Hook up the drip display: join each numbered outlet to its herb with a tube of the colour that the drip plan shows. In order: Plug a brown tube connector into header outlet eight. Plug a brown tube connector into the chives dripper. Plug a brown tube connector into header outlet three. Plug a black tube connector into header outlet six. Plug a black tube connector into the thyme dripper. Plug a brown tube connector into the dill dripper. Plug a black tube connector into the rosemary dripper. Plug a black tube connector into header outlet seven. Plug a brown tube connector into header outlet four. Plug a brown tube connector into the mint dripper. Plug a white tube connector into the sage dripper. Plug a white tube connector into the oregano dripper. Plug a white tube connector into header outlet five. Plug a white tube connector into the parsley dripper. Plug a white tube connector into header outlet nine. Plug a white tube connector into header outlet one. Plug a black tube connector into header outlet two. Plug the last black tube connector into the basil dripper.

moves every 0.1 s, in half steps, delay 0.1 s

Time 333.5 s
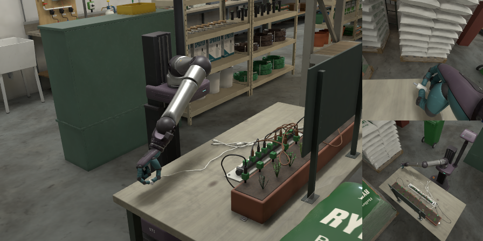C522 R465694565517591461408500460001t518535606i519557607m507545562r490543555l478542551e519606666

hold
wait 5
B500496500
B500486500
B500472500
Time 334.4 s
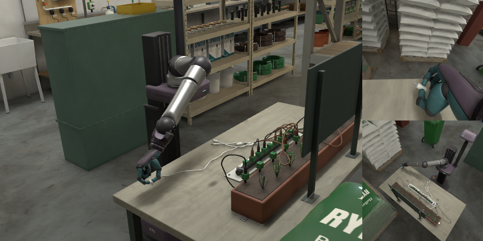C522 R464694564517591461408500460001t518535606i519557607m507545562r490543555l478542551e518606664

B499459500
B499448499
B499441499
B499438499
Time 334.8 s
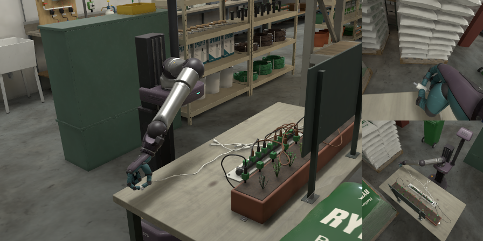C522 R452694551516591461408500461001t518535606i519557607m507545562r490543555l478542551e504606649

B499438500
B500442500
B500448500
B500458499
